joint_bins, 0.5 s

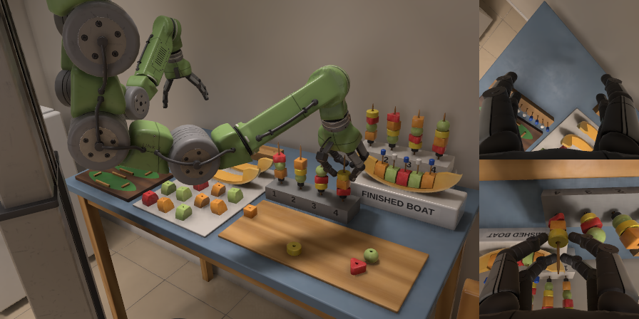R joints 5 -14 67 60 155 115 21, 576 -181 122, 34 19 -92, -49 87 0, 30, tips 19 -24 146, 18 22 146, -18 9 142, -18 -9 142. L joints 45 -22 70 81 111 159 -133, 363 478 175, 15 14 -98, 94 -31 10, 126, tips 18 74 147, 18 -74 147, -18 -74 147, -18 74 147. Torso joints 715. Base. Camera 37 -910 583, 31 85 -43, 92 -38 -8

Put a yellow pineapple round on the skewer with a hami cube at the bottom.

128 129 131 127 126 133 126 72 128 127 128 128 130 128 128 140 131 128 117 131 128 128 128 128 128 128 128 255 128 128 128 128 128 128 128 128 128 128 128 128 128 128 128 128
